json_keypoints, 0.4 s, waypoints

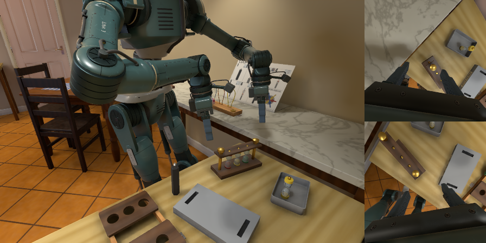R 330 -131 190, 20 5 -98, 44 -89 5, 80. L 461 88 189, 19 -6 -98, 14 -99 8, 80. Base. Camera 550 -672 483, -46 79 -41, 86 51 -1
{"right": {"points": [306.7, -137.0, 307.8, 308.4, -86.6, 188.0, 352.6, -175.7, 192.6]}, "left": {"points": [437.9, 95.0, 306.2, 467.5, 39.2, 192.7, 453.7, 137.4, 184.4]}, "base": [0.0, 0.0, 0.000]}

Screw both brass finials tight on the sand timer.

{"right": {"points": [289.5, -152.8, 318.3, 297.4, -100.1, 199.8, 341.4, -189.2, 204.8]}, "left": {"points": [433.2, 110.2, 317.6, 468.7, 52.8, 206.6, 455.3, 150.9, 196.2]}, "base": [-0.6, 0.2, 0.000]}
